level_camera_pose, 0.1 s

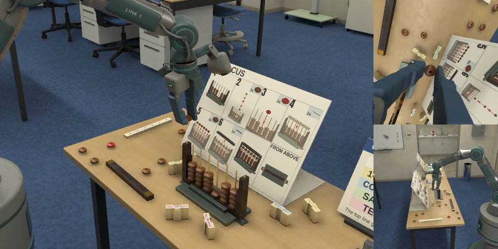R 18 540 1131, 11 99 11, 71 -16 69, 24. Base. Camera 709, 1 45 89, 100 -1 0
R504635533511599511571484569024 B500500500

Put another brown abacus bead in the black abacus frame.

R510635520511599510572484567012
